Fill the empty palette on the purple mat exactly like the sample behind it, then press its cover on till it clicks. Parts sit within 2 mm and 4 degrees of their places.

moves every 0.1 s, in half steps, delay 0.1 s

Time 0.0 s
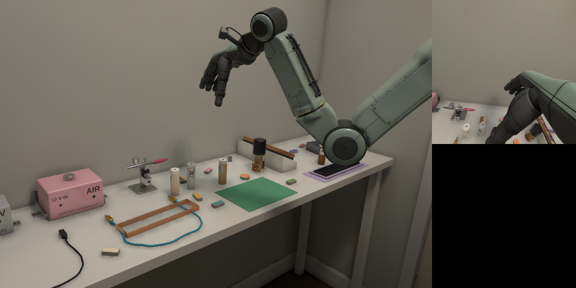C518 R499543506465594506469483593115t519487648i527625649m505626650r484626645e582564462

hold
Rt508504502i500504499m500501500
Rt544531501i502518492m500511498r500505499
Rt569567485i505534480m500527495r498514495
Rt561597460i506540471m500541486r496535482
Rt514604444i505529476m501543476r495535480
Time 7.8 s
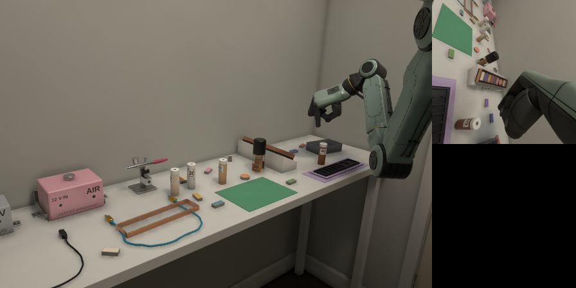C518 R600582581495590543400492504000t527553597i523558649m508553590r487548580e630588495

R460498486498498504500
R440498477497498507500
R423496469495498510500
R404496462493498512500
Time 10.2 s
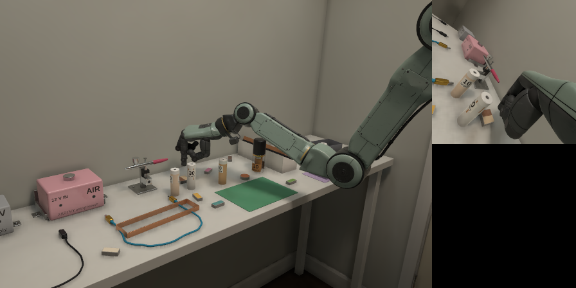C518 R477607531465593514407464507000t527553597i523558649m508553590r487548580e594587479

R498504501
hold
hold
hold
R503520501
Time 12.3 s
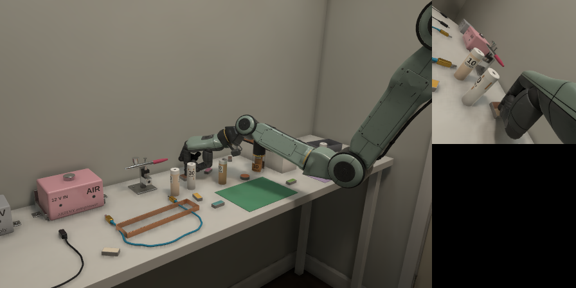C518 R480618537465593513407464507000t527553597i523557649m508553590r487548580e596587481

R502494503
R500480500
R498466501
R498458501i500501500
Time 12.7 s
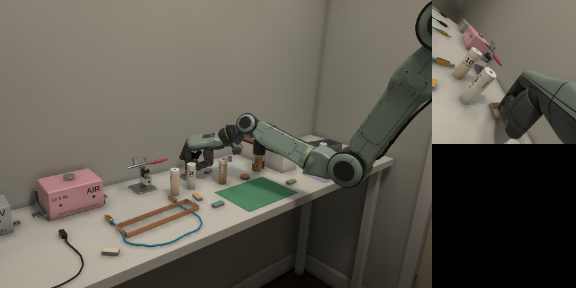C518 R480616538465593513407464507000t527553597i523557649m508553590r487548580e596587481

R500456500
R499472498
hold
R500500500
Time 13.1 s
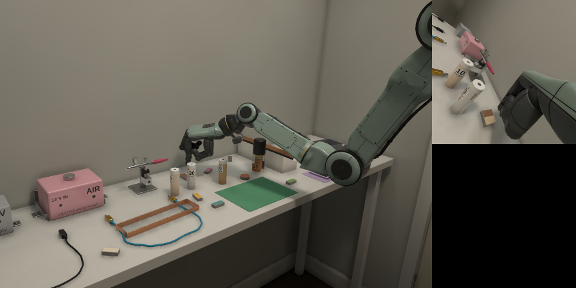C518 R480608538465593514407464507000t527552597i523556649m508553590r487548580e595586482

hold
hold
hold
R514500515506496501500
R531500530512492500500
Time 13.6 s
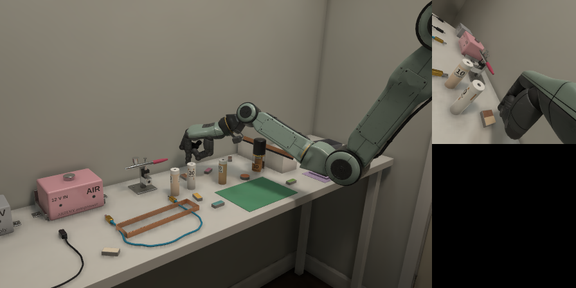C518 R480608538465593514407464506000t527552597i523556649m508553590r487548580e594586482

R545500544516490499500
R556500557521488499500
R562500567521484496500
R567500573519482492500
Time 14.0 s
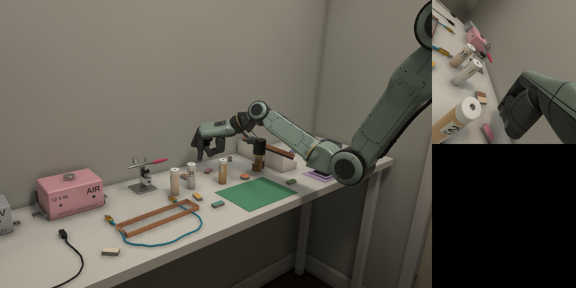C518 R491608550464590524407465493000t527552597i523556649m508553590r487548580e599587484

R566500576517482489500
R563500578515482486500
R562500581512484482500
R558498582510484479500
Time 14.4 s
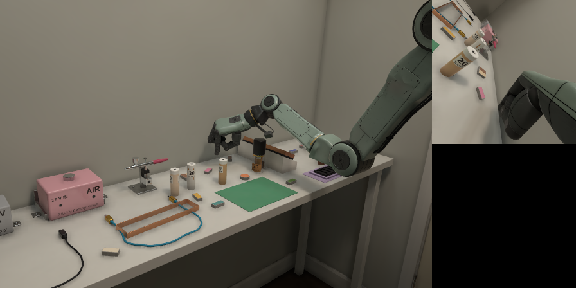C518 R506608567468590530406474476000t527552597i523556649m508553590r487548580e601585493

R548498574507486478500
R536498563504488481500
R525498546503492486500
R515498531502494489500
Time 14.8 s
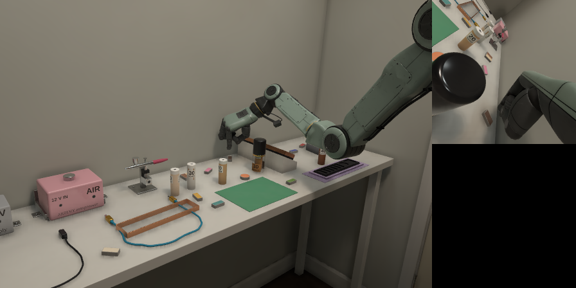C518 R516608583477592532407489465000t527552597i523556649m508553590r487548580e598577507

R507498515
R500498504
hold
hold
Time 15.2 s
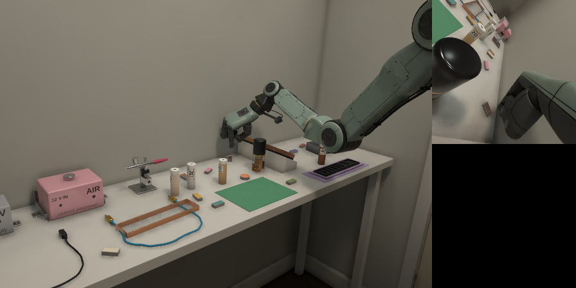C518 R518608586480593532408493463000t527552597i523556649m508553590r487548580e597574511

hold
R499520498
R498538501
R498540501
R500530500
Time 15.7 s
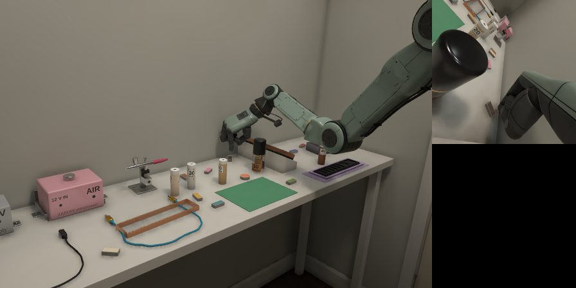C518 R518612586480593532407493463000t527552597i523556649m508553590r487548580e597574510

R502520499
R502514499
R500508500
R500504500
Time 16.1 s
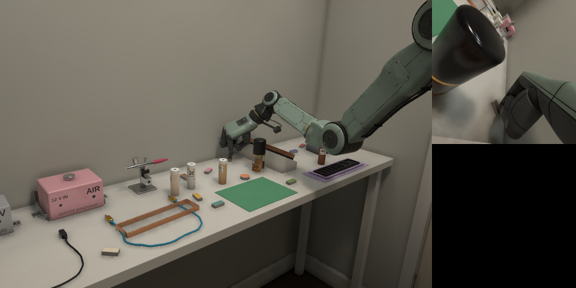C518 R518617586480593532407493463000t527552597i523556649m508553590r487548580e598575510

R502504496
R507504493i499503501
R514504489
R519504485
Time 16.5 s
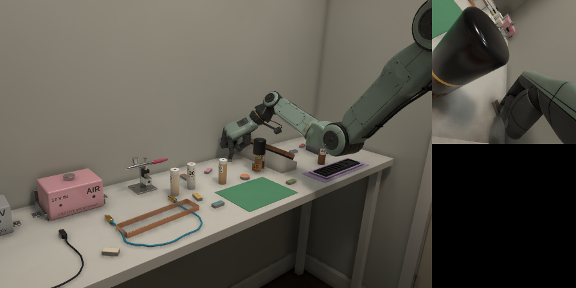C518 R518617585480592532407493463000t527552597i523557649m508553590r487548580e598576509

R520504482
R521506484
R516506487
R511504491
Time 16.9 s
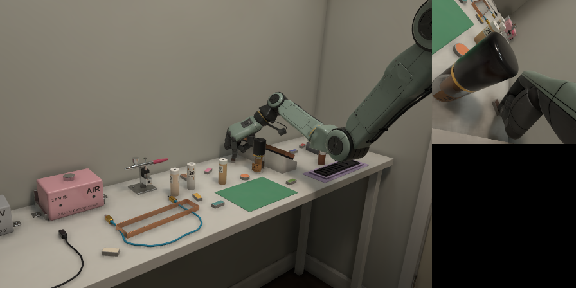C518 R522617582479592532407492463000t527553597i523559649m508553590r487548580e601579505

R507502496
R504498500i500499500
R502484499
R500468500
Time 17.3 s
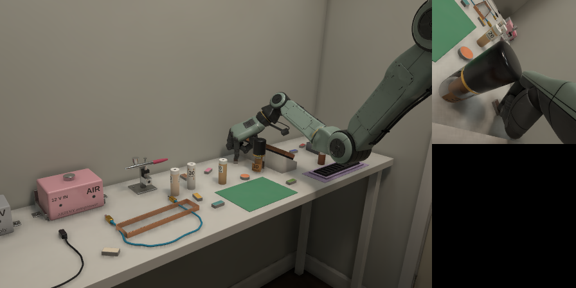C518 R524617581480593532407493463000t527553597i523559649m508553590r487548580e602580504

R500458500
R500456500
R500472500
R498490501
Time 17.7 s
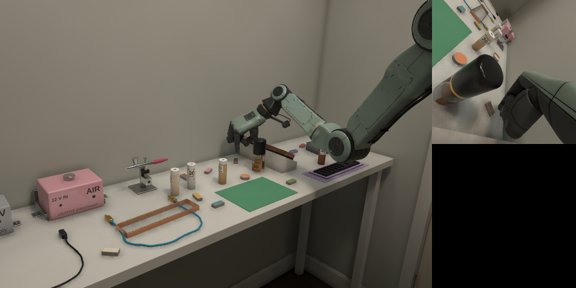C518 R524609581480593532407493463000t527553597i523558649m508553590r487548580e602579505

hold
hold
hold
R489494486499500503500
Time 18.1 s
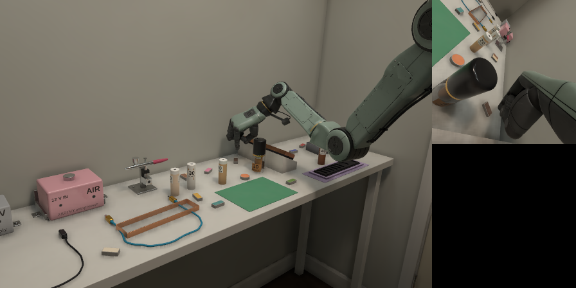C518 R524607581480593532407493463000t527553597i523558649m508553590r487548580e601578506

R476490470499500506500
R464486452498500508500
R455482438496500512500
R453482428497502514500
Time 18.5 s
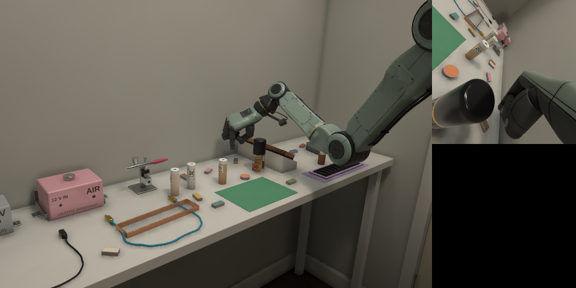C518 R516604571474592530408486463000t527553597i523558649m508553590r487548580e601581500

R455482420497502514500
R459486415494500513500
R461488414493500512500
R462490412494502509500
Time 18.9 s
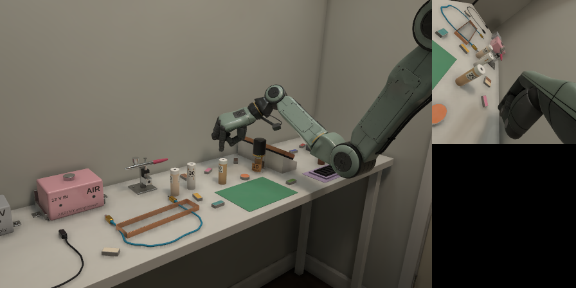C518 R507601554467590528409477465000t527553597i523558649m508553590r487548580e601585492

R466492410493502507500
R469496408492500505500
R472500409491500504500
R477506405489502502500
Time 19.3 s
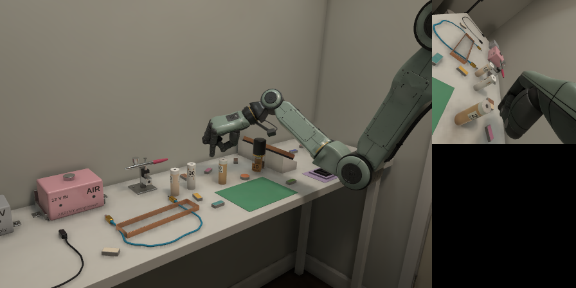C518 R500599534463590524410472467000t527553597i523558649m508553590r487548580e603589481

R481514405489502502500
R481520408491502501500
R479524413490502499500
R479524423492502498500
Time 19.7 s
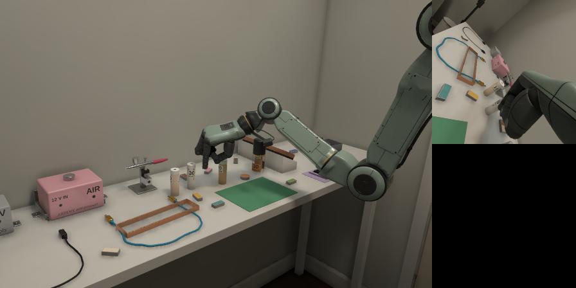C518 R495603513463591518409469472000t527553597i523558649m508553590r487548580e607592471

R480522437493502497500
R484516453494500499500
R489510469496500500500
R494506487
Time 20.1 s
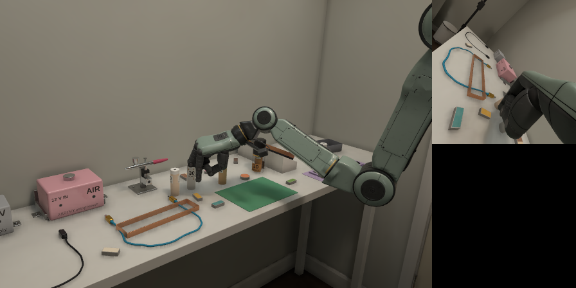C518 R491607500465593514408469474000t527553597i523558649m508553590r487548580e608593467

R498502497
hold
hold
hold
R503520501
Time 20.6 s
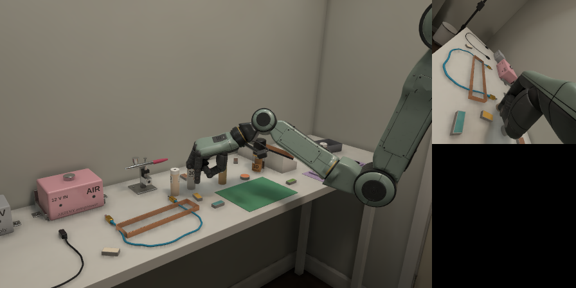C518 R490608499465593514409469474000t527553597i523558649m508553590r487548580e609593466

R504540502
R504540502
R501528502
R500522500
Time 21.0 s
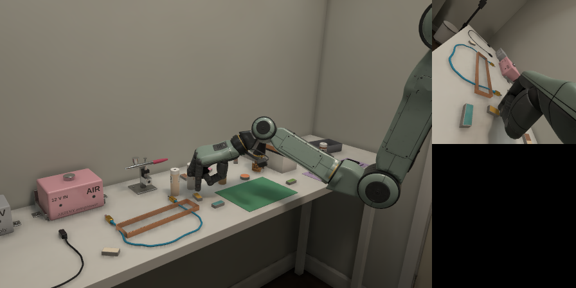C518 R491615499465593514409469474000t527553597i523558649m508553590r487548580e611594465

R500514500
R500508500
R502506499
R503504493i500499500
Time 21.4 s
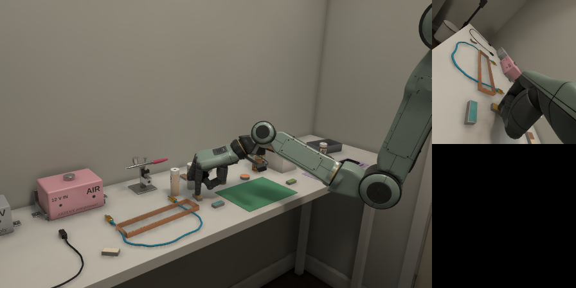C518 R491617499464592513409469474000t527553597i523558649m508553590r487548580e611594465

R507504488
R510504482
R512502478
R510502479
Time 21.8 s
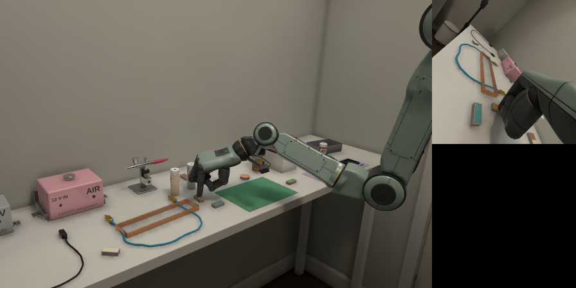C518 R493618496464592514409469474000t527553597i523558649m508553590r487548580e613594463

R507502486
R505500492
R501494497
R500482500
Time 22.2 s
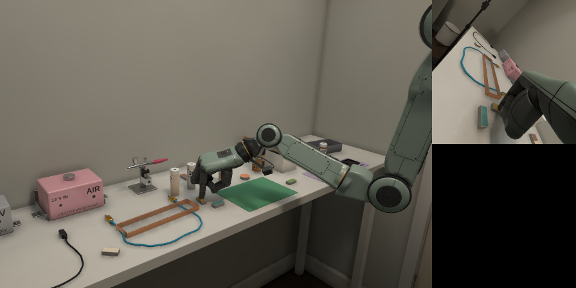C518 R494617493465593514409469474000t527553597i523557649m508553590r487548580e616595462

R500468500i500501500
R500458500
R500456500
R500472500
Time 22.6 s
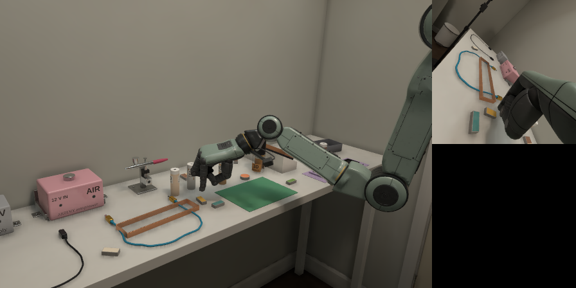C518 R494610493464592514409469474000t527552597i523556649m508553590r487548580e614595463

hold
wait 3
Rt500501502i499505502
Rt499499519i497522505
Rt496480544i496544505
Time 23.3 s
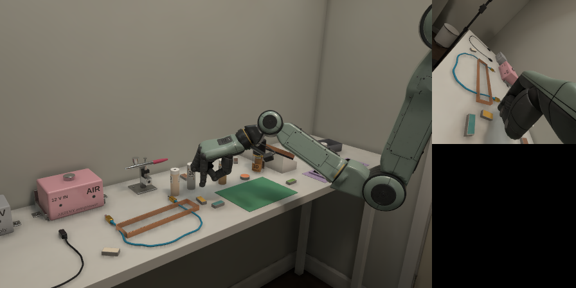C518 R494608493465593514409469474000t527552597i523557649m508553590r487548580e613594463

Rt493447549i497555501
Rt494440531i499547495
Rt497455509
Rt499479498i500513496
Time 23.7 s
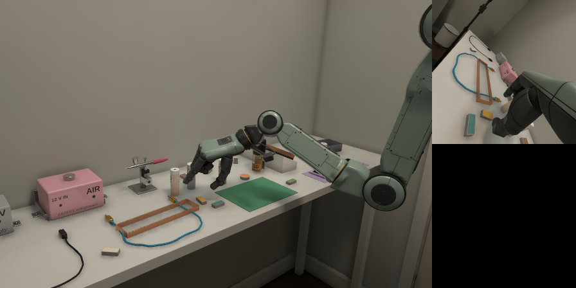C518 R494608493465593514409469474054t521509650i520612652m508553590r487548580e613594463

Rt499492498i500507498
hold
hold
Rt500499500
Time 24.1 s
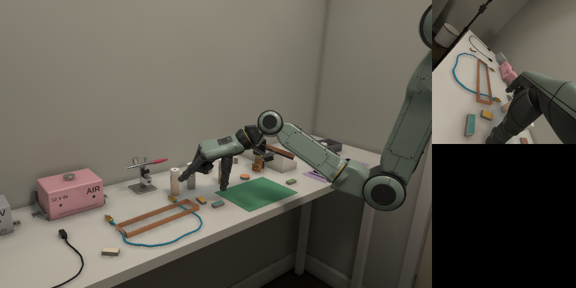C518 R494608493465593514409469474081t519488648i520623649m508553590r487548580e613594463

hold
Rt500508501i500496501
Rt500512501i500493501
Rt500513501i500491501
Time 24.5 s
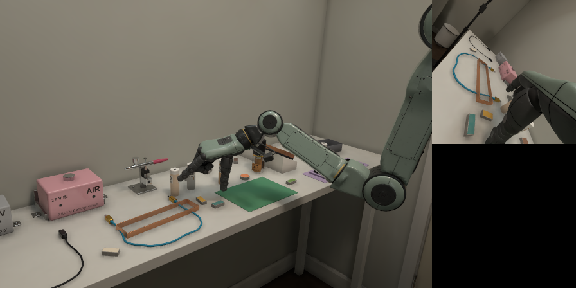C518 R494608493465593514409469474082t519488648i520624649m508553590r487548580e613594463

Ri500490501
Rt500506500i500490500
Ri500489500
Rt500502498i500489498
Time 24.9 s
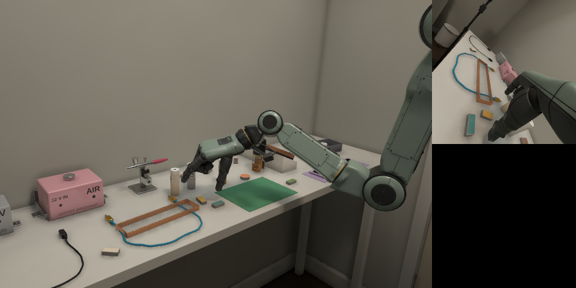C518 R494608493465593514409469474060t519503651i520611650m508553590r487548580e613594463

Rt500505500i500490493
Rt500508500i501490487
Rt500509496i502491483
Rt501510489i501497492
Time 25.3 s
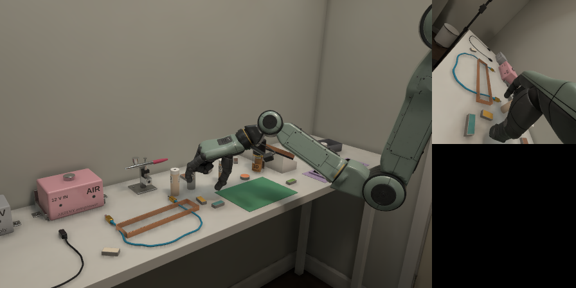C518 R494608493465593514409469474048t519507649i520596643m508553590r487548580e613594463

Rt502511483i501497493
Rt501508485i500497497
hold
Rt500501499i500500499
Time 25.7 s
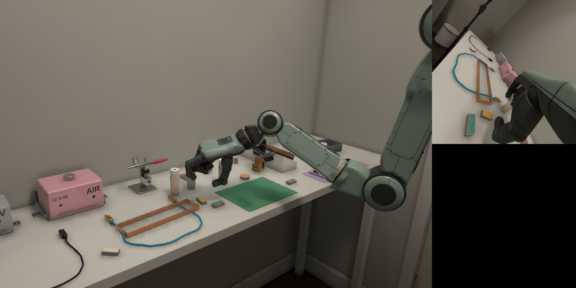C518 R494608493465593514409469474031t522521633i522590631m508553590r487548580e613594463

Rt500503500i500496499m500500498r500500498
Rt500500499i500499500m500499500r500501500
Rt500500499m500500501
R497494509500498500500t501504498i501496499m500500499r500500499
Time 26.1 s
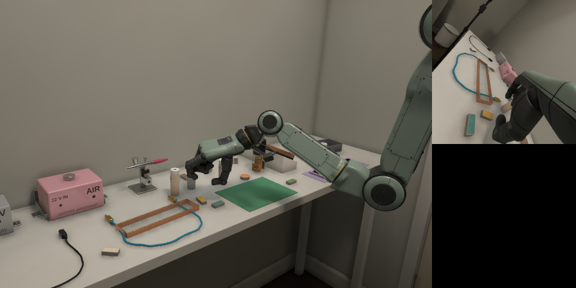C518 R494608493465593514409469474027t521523630i522587630m508552589r487549579e613594463

R491488523502494499500t501501499i500501501m500501500r500499500
R484482541504490500500
R479476559506488498500i499503501m500500501r500500501
R475472571505484497500
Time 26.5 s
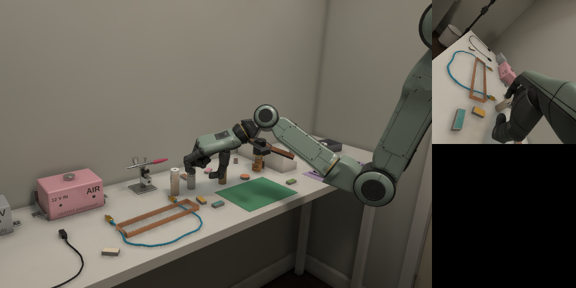C518 R492605500464592514410470468026t522525629i522587631m508553589r487548579e608593466

R470472579504482495500
R471478583503482491500
R474488588502482484500
R478506583498484482500
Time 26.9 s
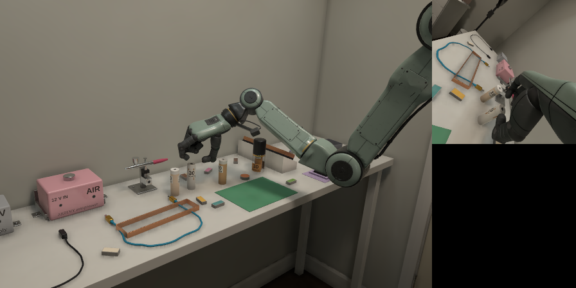C518 R485600518468594512414476455027t522524629i522588631m508553590r487548580e594587480

R485522572496486479500
R491534560495486477500
R489536545494488480500
R487536535494490480500
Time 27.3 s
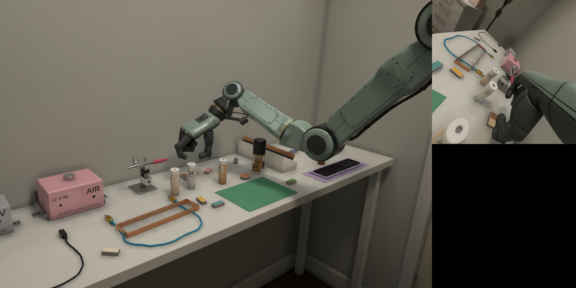C518 R482607534484599504417489445027t522524629i522588631m508553590r487548580e578572499

R485534524495490482500
R482530516495492484500
R484524508497496488500
R486514504498498494500
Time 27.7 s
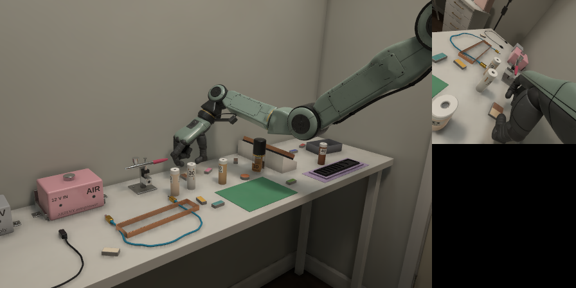C518 R480613538496600499420496441027t522524629i522588631m508553590r487548580e570562505

R493508500500498496500
hold
hold
hold
